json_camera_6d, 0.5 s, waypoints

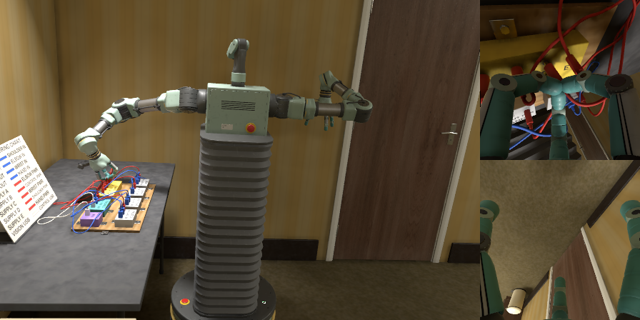R 431 -184 2039, -7 96 27, -8 -28 96, 142, tips 0 -82 147, 71 41 147, -71 41 147. L -628 86 1860, 22 70 68, -63 -43 64, 1, tips 0 10 133, 6 -2 129, -6 -6 134. Base. Camera 719, 7 -96 -27
{"right": {"position": [0.431, -0.184, 2.039], "rotation": [-0.994, -0.044, -0.099, -0.083, -0.277, 0.957], "gripper": 0.142, "thumb": [0.000, -0.082, 0.147], "index": [0.071, 0.041, 0.147], "middle": [-0.071, 0.041, 0.147]}, "left": {"position": [-0.628, 0.086, 1.860], "rotation": [-0.743, 0.571, -0.349, -0.633, -0.430, 0.644], "gripper": 0.001, "thumb": [0.000, 0.010, 0.133], "index": [0.006, -0.002, 0.129], "middle": [-0.006, -0.006, 0.134]}, "base": [0.000, 0.000, 0.000]}

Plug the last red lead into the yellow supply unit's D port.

{"right": {"position": [0.430, -0.184, 2.038], "rotation": [-0.994, -0.044, -0.099, -0.083, -0.277, 0.957], "gripper": 0.142, "thumb": [0.000, -0.082, 0.147], "index": [0.071, 0.041, 0.147], "middle": [-0.071, 0.041, 0.147]}, "left": {"position": [-0.632, 0.090, 1.853], "rotation": [-0.757, 0.517, -0.399, -0.628, -0.407, 0.664], "gripper": 0.000, "thumb": [0.000, 0.002, 0.128], "index": [0.002, -0.001, 0.126], "middle": [0.004, 0.003, 0.125]}, "base": [0.000, 0.000, 0.000]}
